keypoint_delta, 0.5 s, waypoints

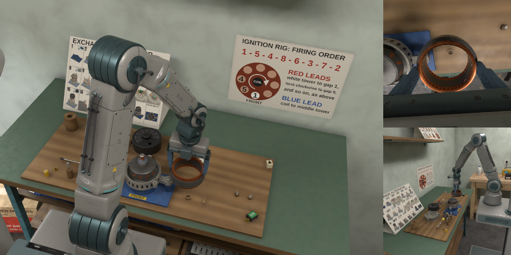R 30 932 855, 0 100 0, 97 0 -26, 101. Base. Camera 1087, 3 67 74, 100 -4 0

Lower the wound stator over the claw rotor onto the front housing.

R410425522516500495485500503 B500500500
